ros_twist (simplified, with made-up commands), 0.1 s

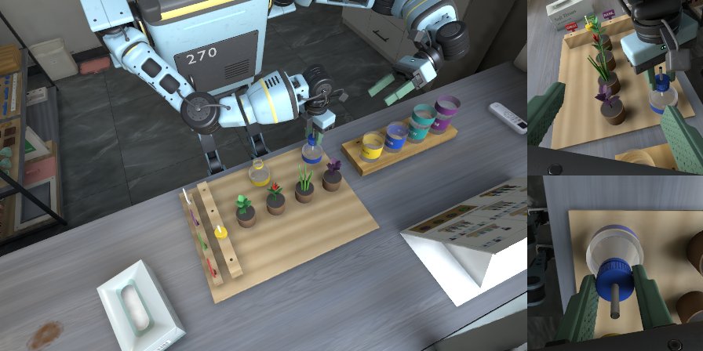R 395 177 107, 0 0 -100, 97 23 0, 32. L 472 325 271, 0 -89 -46, -86 24 -45, 90. Base. Camera 960 -186 841, -56 18 -81, 40 91 -7

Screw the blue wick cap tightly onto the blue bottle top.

right_twist: {linear: {x: 0.002, y: -0.002, z: 0.167}, angular: {x: 0.00, y: 0.00, z: 0.00}}
right_gripper: {position: 0.028}
left_twist: {linear: {x: 0.000, y: 0.000, z: 0.000}, angular: {x: 0.00, y: 0.00, z: 0.00}}
left_gripper: {position: 0.090}
cmd_vel: {linear: {x: 0.000, y: 0.000}, angular: {z: 0.00}}
